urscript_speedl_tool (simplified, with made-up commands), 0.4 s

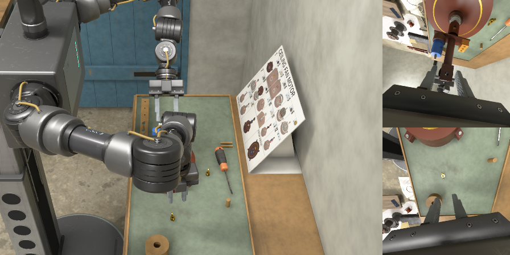R -2 1127 896, 0 100 0, 97 0 22, 29. L -41 1032 1136, 4 65 -76, 100 0 5, 44. Base. Camera 1294, 2 69 73, 100 -4 0

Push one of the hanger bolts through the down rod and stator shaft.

right: speedl(in_tool([0.069, -0.004, 0.149, 0.00, 0.00, 0.00]), a=5)
right: rq_move(188)
left: speedl(in_tool([0.009, 0.003, -0.087, -0.01, 0.04, -0.02]), a=5)
left: rq_move(153)
set_base([0.000, 0.000, 0.000])
